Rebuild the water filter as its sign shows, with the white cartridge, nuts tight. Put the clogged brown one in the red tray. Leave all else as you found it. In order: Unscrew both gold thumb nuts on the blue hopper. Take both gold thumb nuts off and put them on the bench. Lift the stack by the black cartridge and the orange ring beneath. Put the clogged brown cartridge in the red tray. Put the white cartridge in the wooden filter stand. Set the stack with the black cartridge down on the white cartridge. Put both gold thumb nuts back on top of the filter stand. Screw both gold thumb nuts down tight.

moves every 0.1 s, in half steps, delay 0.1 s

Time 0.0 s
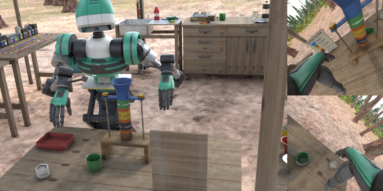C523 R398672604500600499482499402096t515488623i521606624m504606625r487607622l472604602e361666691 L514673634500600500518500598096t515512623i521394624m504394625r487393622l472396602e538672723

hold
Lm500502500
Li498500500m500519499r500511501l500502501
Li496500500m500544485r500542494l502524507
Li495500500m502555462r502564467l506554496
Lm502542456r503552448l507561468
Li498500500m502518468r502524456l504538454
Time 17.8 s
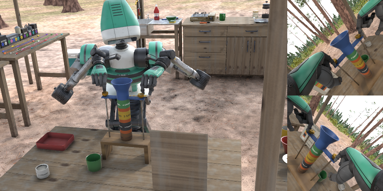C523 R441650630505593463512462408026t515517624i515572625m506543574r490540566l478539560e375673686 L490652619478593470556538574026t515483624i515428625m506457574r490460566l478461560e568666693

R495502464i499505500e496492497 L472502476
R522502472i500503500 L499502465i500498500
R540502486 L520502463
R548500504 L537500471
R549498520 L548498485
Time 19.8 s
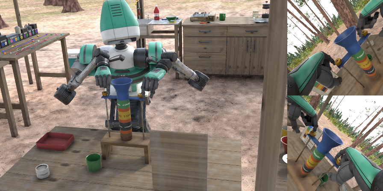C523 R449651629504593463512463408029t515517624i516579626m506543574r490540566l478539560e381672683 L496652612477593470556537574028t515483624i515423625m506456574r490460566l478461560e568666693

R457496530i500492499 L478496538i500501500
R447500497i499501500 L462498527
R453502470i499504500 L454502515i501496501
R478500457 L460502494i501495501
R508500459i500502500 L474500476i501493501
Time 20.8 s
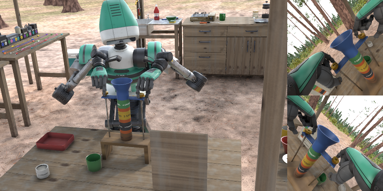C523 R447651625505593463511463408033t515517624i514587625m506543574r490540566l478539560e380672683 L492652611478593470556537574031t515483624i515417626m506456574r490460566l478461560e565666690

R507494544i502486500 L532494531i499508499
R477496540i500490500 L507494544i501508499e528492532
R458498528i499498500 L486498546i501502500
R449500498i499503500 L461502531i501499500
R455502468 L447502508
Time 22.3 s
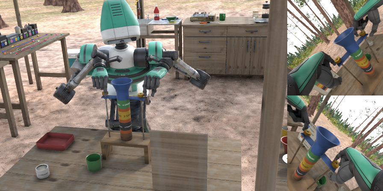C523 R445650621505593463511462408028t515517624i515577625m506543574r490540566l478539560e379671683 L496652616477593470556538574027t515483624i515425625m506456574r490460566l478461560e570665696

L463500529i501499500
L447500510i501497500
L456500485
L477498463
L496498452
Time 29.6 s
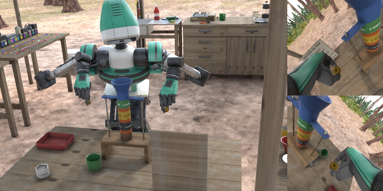C523 R420670633500600500501500400012t515528624i515566625m507545563r490543555l478542551e351656697 L515674608499600500541500591012t516472624i516434626m506455563r490457556l478458551e569662692

R491598504502506500500 L509596498500492500500
R491598506500506500500 L508594500500490500500
R491598506500504500500 L508594500498490500500
R489598506500506500500 L508594500498492500500
R491598504 L508594500500492500500
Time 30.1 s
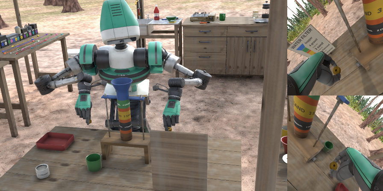C523 R418697634500600501496501400012t515528624i515566625m507545563r490543555l478542551e348666705 L517701607499600500534500594012t516472624i516434626m506455563r490457556l478458551e572669700

R491598504498504500500 L511594498500490498500
R491598504498506500500 L511594498500490500500
R491594506500506500500 L508588500500492500500
R493584505500504500500 L506578499500494500500e496516509
R495566503 L504560501
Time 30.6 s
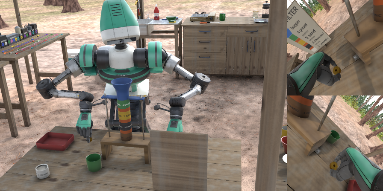C523 R415723636500600500492500400012t515528624i515566625m507545563r490543555l478542551e348674712 L520725607500600501527500596012t516472624i516434626m506455563r490457556l478458551e570675703

R500546502 L504540501498498500500
R500528502 L500526500
R500516500 L500516500
R500510500 L500508500
L500502500
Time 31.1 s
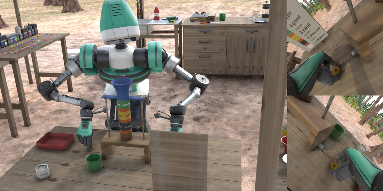C523 R415731636500600500492500400012t515528624i515566625m507545563r490543555l478542551e349677713 L520732607500600500526500597012t516472624i516434625m506455563r490457556l478458551e570677704

hold
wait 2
Rt501513497i502487497 Lt501488497i501512496
R500496500t501504499i501495499 L500498500t500496499i500504499
Rt500499500i500501500 Lt500501500i500499500
R500496500t500499500i500501500 L500496500t500501500i500499500
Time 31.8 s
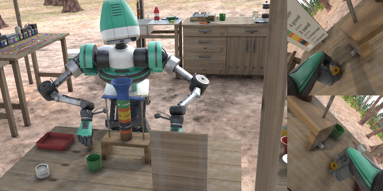C523 R415731636500600500492500400013t515528624i515566626m507545563r490543555l478542551e349677713 L520732607500600500526500597013t516472624i516434625m506455563r490457556l478458551e569677704

R500494502t500498500i500502500 L500494500t500502500i500498500
R500490502t500498500i500502500 L500490500t500502500i500498500
R500478500t500495500i500505500m500499502r500499501l500499501e495488493 L500476502t500505500i500495500m500500502r500501501l500501501
R500462500t500490500i500510500m500499505r500499502e494482491 L500462502t500511500i500490500m500501506r500501502l500500503
R500452500t500490500i500509500m500500506r500498506l501498505 L500450500i500491500r500502506l500501504
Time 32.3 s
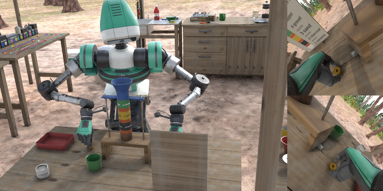C523 R415727636500600500492500400020t515523624i515571626m507545564r490543556l478541551e348675712 L520729607500600500526500597020t516477624i516429626m506455564r490458557l478458552e570676704

R500450500m500500506r500499504l501499503 L500448500m500500506r500501504l501502506
R500468502m500500506r500498507l501499506 L502468502m500500506r500502504
Rr500499505l500499504 Li499499500r500502503l501500502
R500498500m500499503l500499504 Lr500501503l500500502
Rr500500502
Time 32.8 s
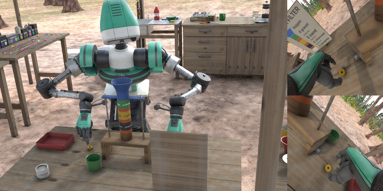C523 R415719636500600500492500400032t515515624i515579626m507544573r490540565l479539558e347673711 L520721607500600500526500597032t516485624i515421626m506456573r490461563l478460558e571674703

Lm500500501
Lr500499501l501501501
Lt499501500i500498500
Lt499506501i501492501m499499511r500501505l501501501
Lt499516501i504483501m498491532r499499525l501503513
Lt500522500i505481500m498463547r498474551l499491537
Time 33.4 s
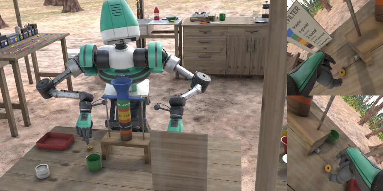C523 R415719636500600500492500400032t515514624i515579626m507543574r490540566l478539559e347673711 L520721607500600500526500597043t515492625i516412627m506456587r490462573l479463563e571674703

Lt501520498i505482498m498441538r497443551l493459547
Lm499447518r499441530l491438530
Lm500473502r499457506l494448507
Lm500490499l499473495
Lr500491498l501490496
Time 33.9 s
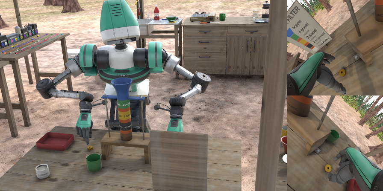C523 R415719636500600500492500400032t515514624i515579626m507543574r490540566l478539559e347673711 L520721607500600500526500597096t515512623i521397625m504396625r487397622l472402605e571674703

Rt500499500i500502500m499500501 Lr500496499l501495497
Rt500493501i502509501m499501512 Ll500496498
Rt500484501i505518501m498509532
Rt500478499i506521499m499538547
Rt500480498i506517498m500560538
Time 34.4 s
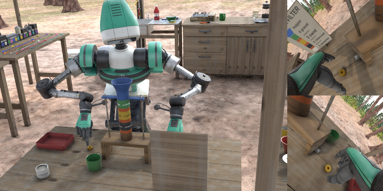C523 R415719636500600500492500400060t515500625i519596627m505553607r490540566l478539559e347673711 L520721607500600500526500597096t516512623i521396625m504394625r487393621l472396602e571674703

Ri505510498m502547519
Rm502529502
Rm501511499
hold
hold
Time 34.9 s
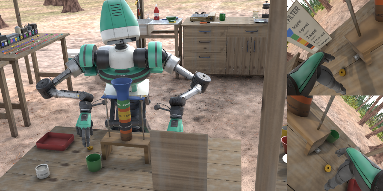C523 R415719636500600500492500400096t515488623i524606624m506606625r490540566l478539559e347673711 L520721607500600500526500597096t516512623i521396625m504394625r487393621l472396602e571674703

hold
R500496502t500508501i500493501m500497500 L497494504497496505500t499498501i500502501m500503501r500503500l500502501
R500490502500498500500t500510501i500491501m500495500 L496486511496492511500t499492501i500508500m500509500r500509500l500506503
R499484504500494500500t500508501i500492501m500495500 L494478521490486518500t500489501i500511500m500512500r500512500l500508504
R500478508500492500500m500495500 L492472527487482524500t500487501i500509500m500511500r500511500
R500476508500490500500m500495500 L492470531487480526500t500495501i500499500m500499500r500504500l500504502
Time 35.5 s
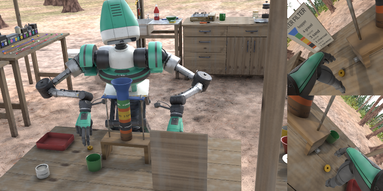C523 R415717636500600500495500400087t515497624i524597625m506601625r490540566l478539559e346671712 L519717610489599494518508598084t515504624i521406625m504404625r487404621l472402606e576672709

R498478508500490500500m500496500 L492468531486478528500t500505499i500502500m500501500r500502500l501504502
R499478506500490500500 L490470531486478528500t500503498m500503500r500502500
R500476508500490500500 L490470529484478527500t500499499r500502500
R500476508500492500500 L488470528484480527500
R501476506500492500500 L484472529486480528500t500496500
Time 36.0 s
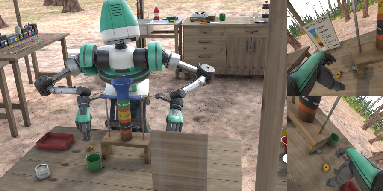C523 R415710639500600500504500400085t515497624i524596625m506597625r490540566l478539559e344668713 L515708618468592476494523597077t515501624i521409625m504409625r488408621l473407608e583664721

R501478506500490500500 L482474527486480530500t500494501i500503501m500502500
R498478508500490500500 L481474525486478530500t500498500i500499500m501500500
R498478508500492500500 L475476523486478528500m500499500
R501476506500492500500 L473480523486478528500m500499500
R501476506500490500500 L475482521486480530500
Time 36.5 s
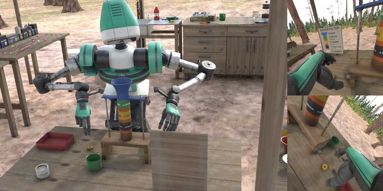C523 R415704640500600500512500401085t515497624i524596625m506597625r490540566l478539559e342665715 L509701624452577457468530590074t515497625i521409625m504409625r488408621l473407608e583669730

R498476508500490500500 L476484518484480529500
R498478508500490500500 L472486517484480527500
R501478506500490500500 L468486516486480528500
R501478506500492500500 L467488514486480530500e434580531
R498476508500492500500 L465490511486480530500
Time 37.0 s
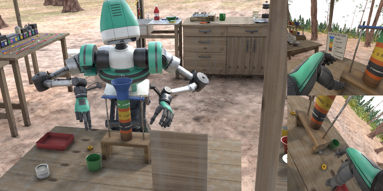C523 R415698642500600500521500402085t515497624i524596625m506597625r490540566l478539559e340662716 L501695628444555438443530577074t515498624i521408625m504409625r488408621l473407608e569692740

R498476508500490500500 L461492512486480530500
R500478508500490500500 L457492512486480528500
R501478506500492500500 L457492510486480528500
R499476506500492500500 L458492508486480530500
R498476508502490500500 L458492508484480529500
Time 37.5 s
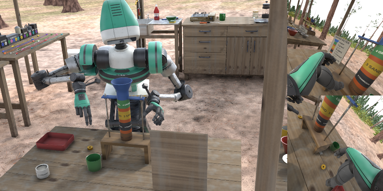C523 R415692644500600499529500404085t515497624i524596625m506597625r490540566l478539559e339660717 L490692630446531421423520561074t515498624i521408625m504409625r488408621l473407608e542709748

R500478508502490500500 L458492508484480527500e406526522
R501478506500490500500 L460494504486480528500e423518507
R501476506500490500500 L462494498486482528500e446514483
R501476506500492500500e495484505 L457494489487482524500e459512461
R501478506500492500500 L451492478490484520500e463510441
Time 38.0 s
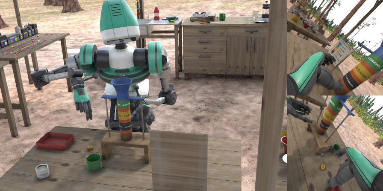C523 R415686646500600500538500407085t515497624i524596625m506597625r490540566l478539559e338657718 L480689630457507410410505543074t515498624i521408625m504409625r488408621l473407608e523715747

R498478508500490500500 L450492457494488511500e471506412
R498480508500490500500 L451496441497492504500e483502394
R499482504500494500500 L462498445500494500500e482496417
R502488502500496500500 L477500461
L489498482
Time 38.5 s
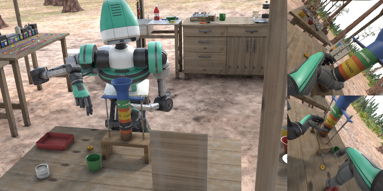C523 R415681647500600500544500410085t515497624i524596625m506597625r490540566l478539559e337654718 L468688618466500406406500534074t515498624i521408625m504409625r488408621l473407608e516715726

hold
hold
hold
hold
hold
hold
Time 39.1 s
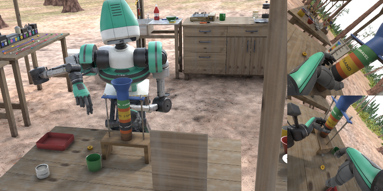C523 R415680648500600500545500411085t515497624i524596625m506597625r490540566l478539559e337654718 L467687617465500406406500535074t515498624i521408625m504409625r488408621l473407608e516715726

hold
R500498500 L497500493500498500500t500497500i500503500m500503500r500503500l500502501
L495498487t500495500i500505500m500505500r500505500l500504501
L490498478t500495500r500505500l500505501
L488498469t500495500i500505500m500505500r500505500l500506501
L486498467t500496500i500505500m500505500r500505500l500505500
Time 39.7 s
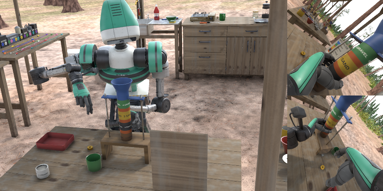C523 R415680648500600500545500411085t515497624i524596625m506597625r490540566l478539559e338654718 L465687613466500406406500534065t515493624i521413625m504413625r488413621l473412609e514714724

L486498469t500496500i500505500m500505500r500505500l500505500
L489498475t500496500i500505500m500505500r500505500l500504500
L491498482t500496500i500505500m500505500r500505500l500504500
Lt500496500i500505500m500505500r500505500l500504500
Lt500496500i500505500m500505500r500505500l500504500
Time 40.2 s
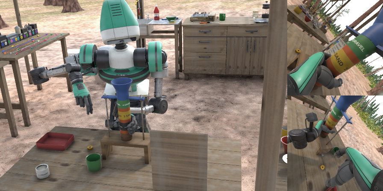C523 R415680648500600500545500411085t515497624i524596625m506597625r490540566l478539559e338654718 L462687606466500406406500534050t515487624i520422625m504422626r488422621l473420609e509713717

Lt500496500i501505500m500505500r500505500l500504500
Lt500496500i501505500m500505500r500505500l500504500
Lt500496500i500505500m500505500r500505500l500504500
Lt500496500i500505500m500506500r500505500l500499500
L500498500t500501500i500505500m500506500r500505500
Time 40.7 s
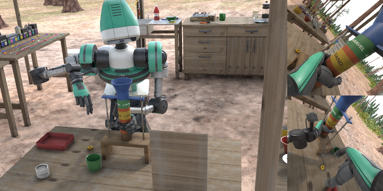C523 R415680648500600500545500411085t515497624i524596625m506597625r490540566l478539559e338654718 L462687606466500406406500534037t515482624i521429625m504430626r488429622l473425609e509713717

Li500505500m500506500r500505500
Li500505500m500506500r500505500
Li500499500m500506500r500505500
Li500498500m500506500r500505500
Lm500506500r500505500
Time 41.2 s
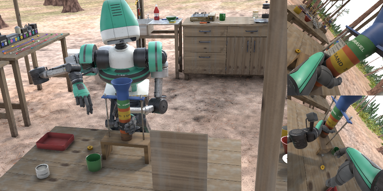C523 R415680648500600500545500411085t515497624i524596625m506597625r490540566l478539559e338654718 L462687606466500406406500534033t515484624i521432625m504439626r488437622l473423609e509713717

Lm500506500r500505500
Lm500506500r500505500
Lm500506500r500505500
Lt500491499i500504499m500502499r500502500
Lt501477496i499511497m500503497r500503499
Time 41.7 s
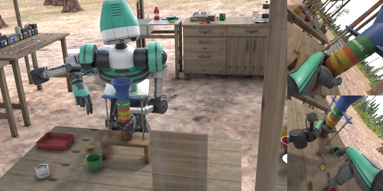C523 R415680648500600500545500411085t515497624i524596625m506597625r490540566l478539559e338654718 L462687606466500406406500534028t515483624i521432625m504448626r488443622l473423609e509713717

Lt503466490i499517495m500506495r500504498l500501500
Lt503468489i499515495m501508495r501507497l500503500
Lt502473491i500512496m501506497
Li500510497l500504500
Li500509498l500504500
Lt500475492m500504499
L502498502
Ll501503500
hold
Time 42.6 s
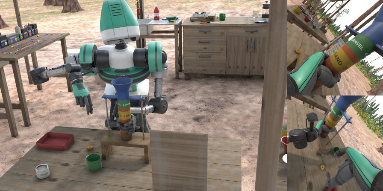C523 R415680648500600500545500411085t515497624i524596625m506597625r490540566l478539559e338654718 L462687606466500406406500534014t516474622i521439623m505450623r488445621l473428609e509713717

hold
L500494502
L500488502500500502500
L500478502
L499468504
L500466502
L500468502e498496489
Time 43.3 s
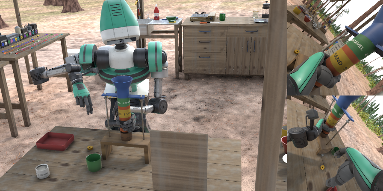C523 R415680648500600500545500411085t515497624i524596625m506597625r490540566l478539559e338654718 L462683606466499406406500534014t516474622i521440623m505450623r488445620l473428609e508712717

L500474502502500500500e505496485
L500482500e507496485
L500490500t500474492m500503499e506498491
hold
hold
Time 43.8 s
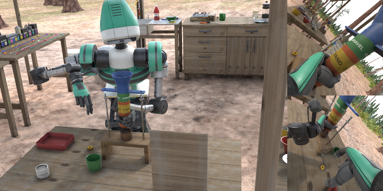C523 R415680648500600500545500411085t515497624i524596625m506597625r490540566l478539559e338654718 L462678606466500406406499534014t516474622i521440623m505450623r488445620l473428609e509712714

hold
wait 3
L505496513
L514496529
L522494551e543508521
L529492565e558508524
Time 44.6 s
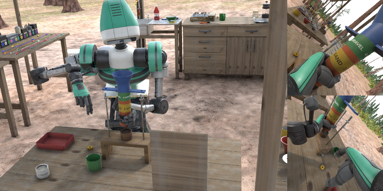C523 R415680648500600500545500411085t515497624i524596625m506597625r490540566l478539559e337654718 L464678610466500406406499534014t516474622i521440623m505450623r488445620l473428609e514713717

L537492569e554508538
R502500500 L544490564e548506547
R516502499500506500500 L557488549502496500500e544504546
R540504496500512500500 L574488527502490500500t500474492m500502499e534502544
R569508492500518500500 L585490503500488500500e531500529
